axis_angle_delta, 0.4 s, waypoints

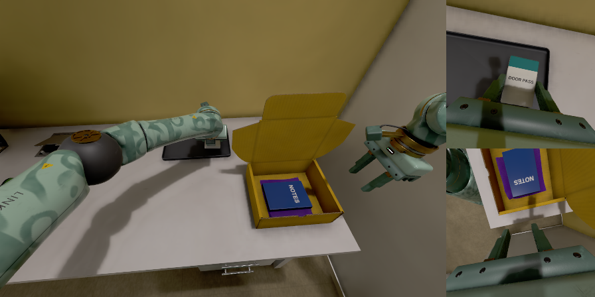R 395 -388 153, 0 21 -98, 100 -1 0, 45. L 686 -9 44, 53 -4 -85, -9 -100 0, 61. Base. Head -5 48. Camera 176 -7 548, 67 -6 -74, -9 -100 0

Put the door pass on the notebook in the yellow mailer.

right position: 0.0 0.0 0.0; rotation: -0.80 -0.58 -0.17 0.1
left position: -13.3 3.2 6.3; rotation: -0.07 -0.04 -1.00 7.0; gripper: 5.5
base: 0.0 0.0 0.0
